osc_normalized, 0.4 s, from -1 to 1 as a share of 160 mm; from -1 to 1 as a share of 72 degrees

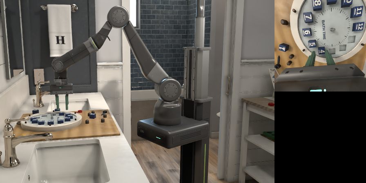R 505 -311 973, 0 0 -100, 91 -42 0, 33. Base. Camera 1070 1091 1315, -59 -79 -17, -80 60 0

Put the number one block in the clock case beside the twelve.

[-0.361, 0.231, 0.011, 0.001, 0.000, -0.162, 0.20, 0.000, 0.000, 0.000]
